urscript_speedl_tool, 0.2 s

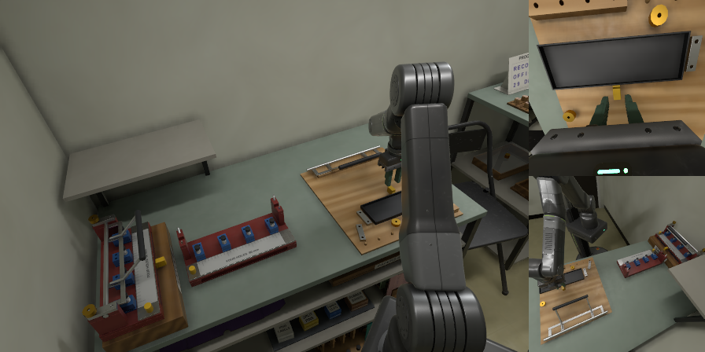R 366 787 884, 0 100 0, -93 0 -36, 29. Base. Camera 851, -6 63 77, 99 10 0

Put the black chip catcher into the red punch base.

speedl(in_tool([0.001, 0.000, 0.004, 0.00, 0.00, 0.00]), a=5)
rq_move(188)
set_base([0.000, 0.000, 0.00])
